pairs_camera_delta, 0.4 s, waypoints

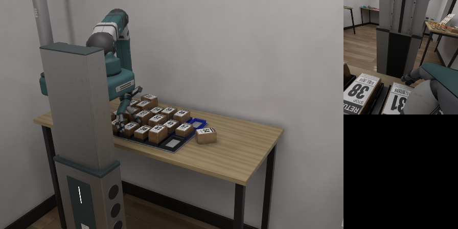R -210 57 1855, 44 90 7, -63 36 -68, 96, tips 15 -13 122, 21 107 124, 4 107 125. Base. Camera 851, -3 -91 -40

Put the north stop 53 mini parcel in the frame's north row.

position x=+8 y=-90 z=+4 rotation rx=+6.1 ry=+16.5 rz=-5.5 grip=-14 thumb thumb_x=+0 thumb_y=+11 thumb_z=+3 index index_x=+0 index_y=-11 index_z=+2 middle middle_x=+0 middle_y=-11 middle_z=+1 | base forward=+0 left=+0 turn_left=+0.1
